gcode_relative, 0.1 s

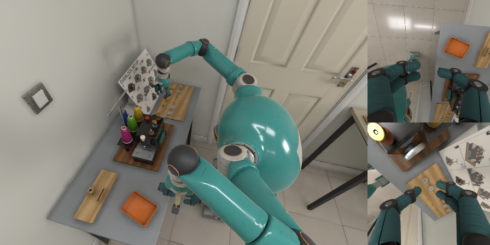R 522 -145 218, 10 -10 -99, 88 -45 14, 29, tips 0 -24 146, 12 22 147, -12 23 147. L 233 412 313, 1 0 -100, 100 8 1, 30, tips 0 24 129, 12 -23 131, -12 -23 131. Base. Camera 179 618 918, 17 -64 -75, -95 -30 4

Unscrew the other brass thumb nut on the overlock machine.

T1 G91 G1 X-4.6 Y23.7 Z-0.1 A1.3 B0.6 C-9.9 S28.9
T2 G91 G1 X0.0 Y0.0 Z0.0 A0.0 B0.0 C0.0 S29.6
